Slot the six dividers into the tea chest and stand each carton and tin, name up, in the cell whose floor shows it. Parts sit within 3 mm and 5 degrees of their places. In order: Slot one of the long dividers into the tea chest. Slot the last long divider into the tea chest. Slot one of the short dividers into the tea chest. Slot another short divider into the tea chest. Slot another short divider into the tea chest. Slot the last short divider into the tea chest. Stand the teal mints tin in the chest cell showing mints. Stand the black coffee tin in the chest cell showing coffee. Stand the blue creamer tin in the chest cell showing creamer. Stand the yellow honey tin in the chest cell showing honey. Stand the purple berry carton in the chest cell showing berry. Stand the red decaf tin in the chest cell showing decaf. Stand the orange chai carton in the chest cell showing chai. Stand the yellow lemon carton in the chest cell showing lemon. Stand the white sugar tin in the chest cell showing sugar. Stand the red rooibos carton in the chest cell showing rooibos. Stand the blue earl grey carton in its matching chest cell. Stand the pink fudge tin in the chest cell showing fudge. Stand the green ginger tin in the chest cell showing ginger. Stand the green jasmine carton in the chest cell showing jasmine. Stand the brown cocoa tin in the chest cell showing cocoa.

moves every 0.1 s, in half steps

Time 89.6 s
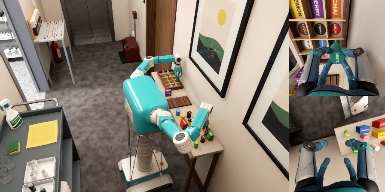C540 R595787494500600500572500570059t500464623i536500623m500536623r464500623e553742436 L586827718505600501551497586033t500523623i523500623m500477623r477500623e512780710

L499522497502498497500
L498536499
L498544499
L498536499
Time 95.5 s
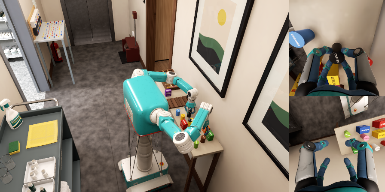C540 R595787494500600500572500570059t500464623i536500623m500536623r464500623e553742436 L599837594500600500560500580032t500523623i523500623m500477623r477500623e560787654

L483436571501502498500
L478454599500504500500
L473478617500504500500
L470492625500504500500
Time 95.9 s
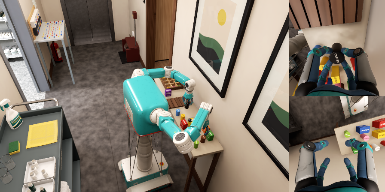C540 R595787494500600500572500570059t500464623i536500623m500536623r464500623e553742436 L595827614500600500561500579032t500523623i523500623m500477623r477500623e554783673

L472496626500506500500
L473498625
L473498625500504500500
L471496623500504500500
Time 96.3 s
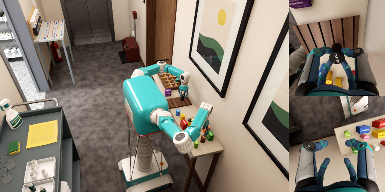C540 R595787494500600500572500570059t500464623i536500623m500536623r464500623e553742436 L589827642500600499564500577032t500523623i523500623m500477623r477500623e538782693

L470498625502504501500
L472498626503506499500
L473498625
L471498623500504500500
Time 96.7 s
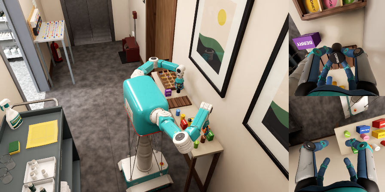C540 R595787494500600500572500570059t500464623i536500623m500536623r464500623e553742436 L583827670500600500567500575032t500523623i523500623m500477623r477500623e521779706

L471498623500504500500
L473496625502504501500
L472498626502506501500
L473498625501506498500
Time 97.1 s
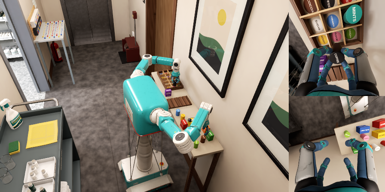C540 R595787494500600500572500570059t500464623i536500623m500536623r464500623e553742436 L576827698499600500569501572032t500523623i523500623m500477623r477500623e506775712

L473498622501504498500
L475498611500504500500
L476498595500504500500
L484498566
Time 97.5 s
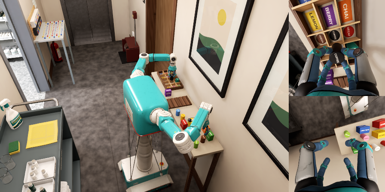C540 R595787494500600500572500570059t500464623i536500623m500536623r464500623e553742436 L571827722500600499571501570032t500523623i523500623m500477623r477500623e499773714

L490498539
L496498517
hold
hold
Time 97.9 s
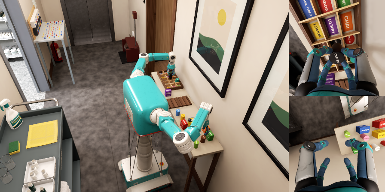C540 R595787494500600500572500570059t500464623i536500623m500536623r464500623e553742436 L569828728500600500572500570032t500523623i523500623m500477623r477500623e498773714

hold
hold
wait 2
L497508501
L497522501499496502500
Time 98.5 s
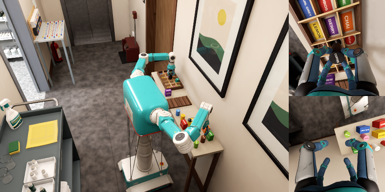C540 R595787494500600500572500570059t500464623i536500623m500536623r464500623e553742436 L569829728500600500571500570032t500523623i523500623m500477623r477500623e498773714

L497538501
L499544502
L500534500500498500500
L498520499t500493497i489501496m500510496r510501496
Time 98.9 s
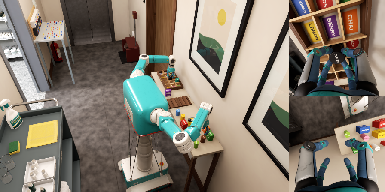C540 R595787494500600500572500570059t500464623i536500623m500536623r464500623e553742436 L569838728499600499570501572032t500523623i523500623m500477623r477500623e499777714

L498508499t500498499i496500499m500504499r503500499
Lt500501500i501500500m500499500r499500500
Lt500502500i502500500m500498500r498500500
Lt500503500i503500500m500497500r497500500
Lt500504500i504500500m500496500r496500500
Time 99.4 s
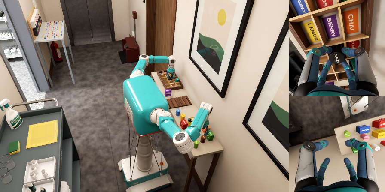C540 R595787494500600500572500570059t500464623i536500623m500536623r464500623e553742436 L569838728499600499570501572037t500526623i525500623m500475624r475500623e499778714

Li504500500m500495500r496500500
Lm500497500
Lt500501500
hold
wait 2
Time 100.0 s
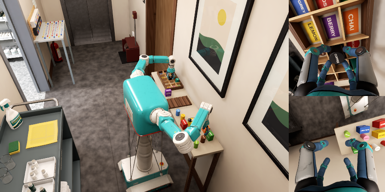C540 R595787494500600500572500570059t500464623i536500623m500536623r464500623e553742436 L569838728499600499570501572044t500529623i529500623m500471624r471500623e499778714

L498480499
L500462493t500503500i502500500m500497500r497500500
L501454460
L502458419t500502500
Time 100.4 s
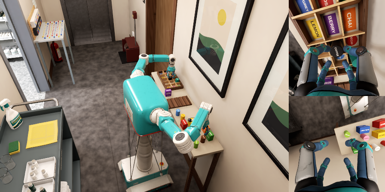C540 R595787494500600500572500570059t500464623i536500623m500536623r464500623e553742436 L569832724499600499570501572048t500531623i530500624m500469624r469500623e498775714

L502472390500498500500
L504488374
L505498365
L505498365500498500500
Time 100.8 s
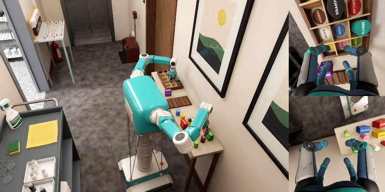C540 R595787494500600500572500570059t500464623i536500623m500536623r464500623e553742436 L571829697500600500569500572050t500532623i531500624m500468624r468500623e501775714

L504498367
L504498367497498501500
L504498367497498501500
L506496366500498500500
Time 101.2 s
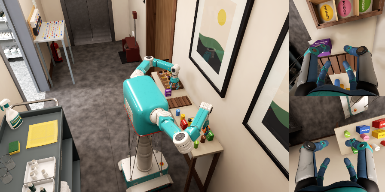C540 R595787494500600500572500570059t500464623i536500623m500536623r464500623e553742436 L572829668500600500568501573050t500532623i531500624m500468624r468500623e513780709

L505498365500498500500
L505498365
L504498367500496500500
L504496367
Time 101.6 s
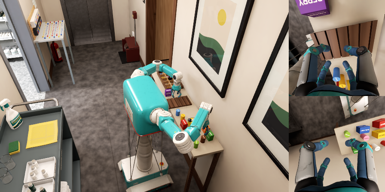C540 R595787494500600500572500570059t500464623i536500623m500536623r464500623e553742436 L573829638500600500567500574050t500532623i531500624m500468624r468500623e533785697

L505496365
L505498368497498501500e580484412
L504500381e566478414
L503502400500498500500
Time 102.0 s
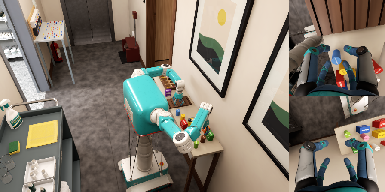C540 R595787494500600500572500570059t500464623i536500623m500536623r464500623e553742436 L575830610500600500566500575050t500532623i531500624m500468624r468500623e551783677

L501510435
L500516468
L498512489
hold
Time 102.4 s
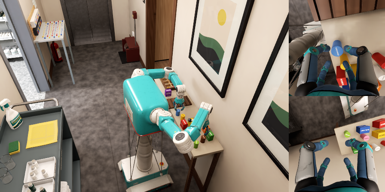C540 R595787494500600500572500570059t500464623i536500623m500536623r464500623e553742436 L575833601500600500565500576050t500532623i531500624m500468624r468500623e555785669

hold
hold
hold
L500514500
L501530498t500496500i495500500m500506500r505500500
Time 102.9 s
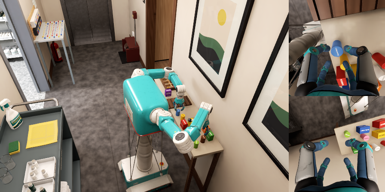C540 R595787494500600500572500570059t500464623i536500623m500536623r464500623e553742436 L575834601500600500565500576050t500532623i531500624m500468624r468500623e555786669

L499534497t500495500i494500500r506500500
L499528497t500495500i494500500m500506500
L498514499t500495500i494500500m500507500r506500500
Lt500495500i494500500m500506500r506500500
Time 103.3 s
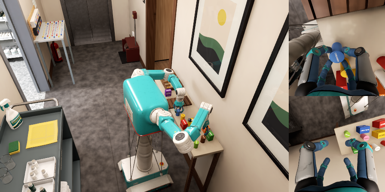C540 R595787494500600500572500570059t500464623i536500623m500536623r464500623e553742436 L575840600500600500566500575037t500526623i525500624m500475624r474500623e554789669

Lt500495500i494500500m500507500r506500500
Lt500498499i496500498m500504498r503500498
Lt500495498i491500496m500509496r508500496
Lt500491496i486500494m500514493r513500494
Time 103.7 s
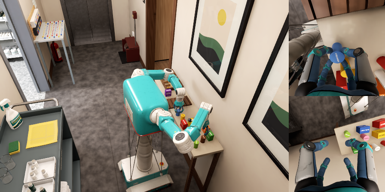C540 R595787494500600500572500570059t500464623i536500623m500536623r464500623e553742436 L575840600500600500566500576034t500524623i523500624m500477624r476500623e554789669

L500498500t500490496i486500494m500515493r514500494
Lm500514494
L500494500
L499480502
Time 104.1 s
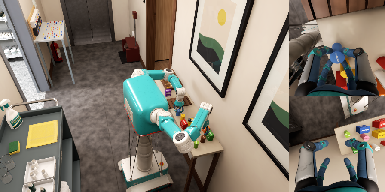C540 R595787494500600500572500570059t500464623i536500623m500536623r464500623e553742436 L576840600500600500566500576032t500524623i522500623m500478623r477500623e554789669

L498462511
L496444541
L497436575500502500500
L497454607500504500500
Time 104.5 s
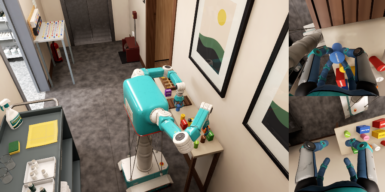C540 R595787494500600500572500570059t500464623i536500623m500536623r464500623e553742436 L575829609500600500566500575032t500524623i522500623m500478623r477500623e551783677

L498478624
L495494632500502500500
L496498633501504498500
L496498633
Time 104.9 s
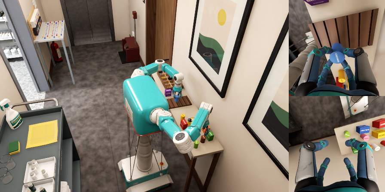C540 R595787494500600500572500570059t500464623i536500623m500536623r464500623e553742436 L575827638500600500568500574032t500524623i522500623m500478623r477500623e534780697

L496498633502502501500
L497498631502502501500
L497498631500504500500
L497496631
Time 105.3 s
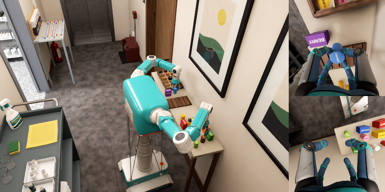C540 R595787494500600500572500570059t500464623i536500623m500536623r464500623e553742436 L574827667500600500569501572032t500524623i522500623m500478623r477500623e515776709

L496496633501504498500
L496498633
L496498630
L496498619502504501500
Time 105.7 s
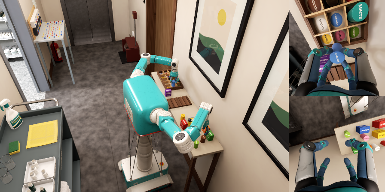C540 R595787494500600500572500570059t500464623i536500623m500536623r464500623e553742436 L573827697500600499570500571032t500524623i522500623m500478623r477500623e503773713

L497498600
L499498569
L499498540
L499498519
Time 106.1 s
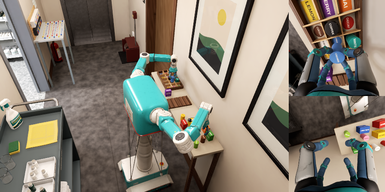C540 R595787494500600500572500570059t500464623i536500623m500536623r464500623e553742436 L572827713499600500571501570032t500524623i522500623m500478623r477500623e501772714

hold
Li486501494r513501496
hold
hold
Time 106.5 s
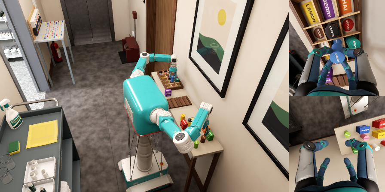C540 R595787494500600500572500570059t500464623i536500623m500536623r464500623e553742436 L572827714500600500571500570032t500524623i522500623m500478623r477500623e501772714

hold
hold
L498508499i486501494r513501495
L498522499502498501500
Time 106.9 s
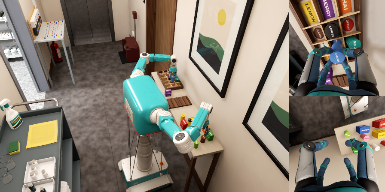C540 R595787494500600500572500570059t500464623i536500623m500536623r464500623e553742436 L572829714499600500571500570032t500524623i522500623m500478623r477500623e501772714

L498538499503498502500
L500544500
L500536500t500490496i486501494m500513495r513501495
L497520501t500493497i490501496m500510496r510501496
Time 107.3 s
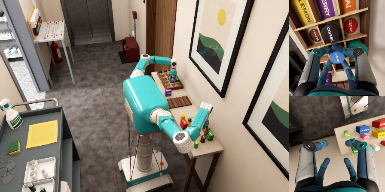C540 R595787494500600500572500570059t500464623i536500623m500536623r464500623e553742436 L572837714498600502571500571032t500524623i522500623m500478623r477500623e502776713

L498508499t500498499i496500499m500504499r504500499
Lt500501500i501500500m500499500r499500500
Lt500502500i502500500m500498500r498500500
Lt500503500i503500500m500497500r497500500
Lt500504500i504500500m500496500r496500500
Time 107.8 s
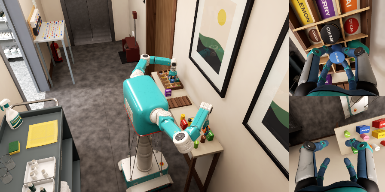C540 R595787494500600500572500570059t500464623i536500623m500536623r464500623e553742436 L572838714499600502571500571037t500526623i525500624m500475624r474500623e502777713

Li505500500m500495500r496500500
Li503500500
hold
hold
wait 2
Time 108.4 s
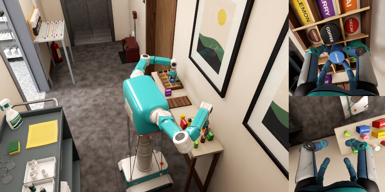C540 R595787494500600500572500570059t500464623i536500623m500536623r464500623e553742436 L572838714499600502571500571045t500529623i529500624m500471624r471500623e502777713

L498480499
L500462493t500503500i503500500m500498500r498500500
L502456458500498500500
L505460419t500502500
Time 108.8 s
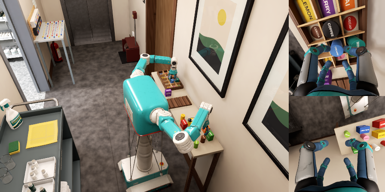C540 R595787494500600500572500570059t500464623i536500623m500536623r464500623e553742436 L573832710499600502570500571048t500531623i531500624m500469624r469500624e502774713

L508474389500498500500
L509490370
L509498366500498500500e549512485
L509498366498496499500e561512478
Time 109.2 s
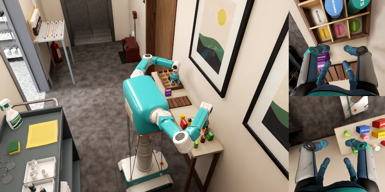C540 R595787494500600500572500570059t500464623i536500623m500536623r464500623e553742436 L575829683499600502570499572050t500532623i532500624m500469624r469500624e510775711

L509496366
L509498366497498501500
L509496366
L509498366500496500500
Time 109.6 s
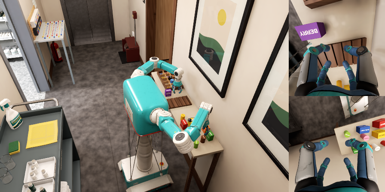C540 R595787494500600500572500570059t500464623i536500623m500536623r464500623e553742436 L578829654499600501568500573050t500532623i532500624m500469624r469500624e526779703

L509498366
L509496366497498501500
L509496366497498501500
L509498366498498499500
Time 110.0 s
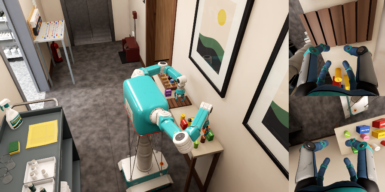C540 R595787494500600500572500570059t500464623i536500623m500536623r464500623e553742436 L580829624499600501567500574050t500532623i532500624m500469624r469500624e545783686

L509498366498498499500
L508496368498496499500
L506498381
L506502400
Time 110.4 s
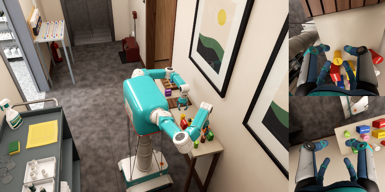C540 R595787494500600500572500570059t500464623i536500623m500536623r464500623e553742436 L583829595500600501565500576050t500532623i532500624m500469624r469500624e558783662

L504512435
L501518467
L500512490
hold
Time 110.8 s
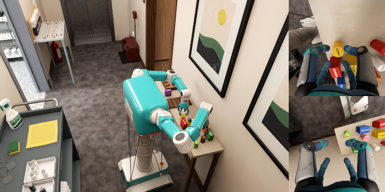C540 R595787494500600500572500570059t500464623i536500623m500536623r464500623e553742436 L583833586500600500565500576050t500532623i532500624m500469624r469500624e561784654

hold
hold
hold
L503514495
L507530493t500496500i495500500m500505500r505500500
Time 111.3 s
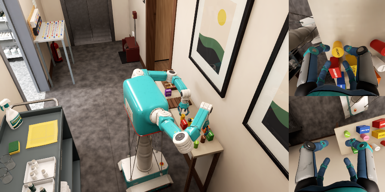C540 R595787494500600500572500570059t500464623i536500623m500536623r464500623e553742436 L584834586500600500565500576050t500532623i532500624m500469624r469500624e560785654

L505534493t500495500i494500500m500506500r506500500
L501528498t500495500i494500500m500506500r506500500
L499516502t500495500i494500500m500506500r506500500
Lt500495500i494500500m500506500r506500500
